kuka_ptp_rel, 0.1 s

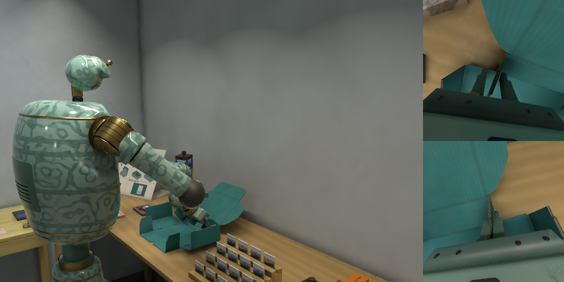R joints 48 31 -83 91 31 -86 112, 515 -183 810, 63 -19 -76, -20 -98 8, 2. L joints 65 -4 -84 36 85 -86 67, 547 44 808, 5 8 -100, -5 -99 -9, 29. Torso joints 388. Base. Camera -571 -1319 1459, 69 71 -17, 72 -70 -1

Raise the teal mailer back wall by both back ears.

R: PTP_REL {A1 -1.00, A2 -0.01, A3 -0.29, A4 0.23, A5 -3.40, A6 -0.32, A7 2.02}
R: GRIP(0.3)
L: PTP_REL {A1 0.02, A2 -0.15, A3 0.04, A4 -0.28, A5 0.01, A6 0.05, A7 -0.13}
L: GRIP(0.0)
